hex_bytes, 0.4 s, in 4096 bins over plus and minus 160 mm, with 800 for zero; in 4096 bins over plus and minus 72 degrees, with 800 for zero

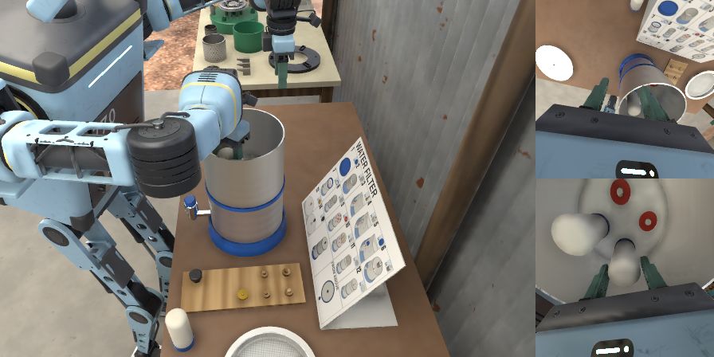R -106 658 752, -1 100 1, 84 1 -54, 54. L 27 528 917, 0 100 0, 11 0 -99, 55. Base. Camera 962, -1 69 72, 100 1 0

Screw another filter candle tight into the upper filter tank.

8008018008077FF26E825800800800800800800806800800800
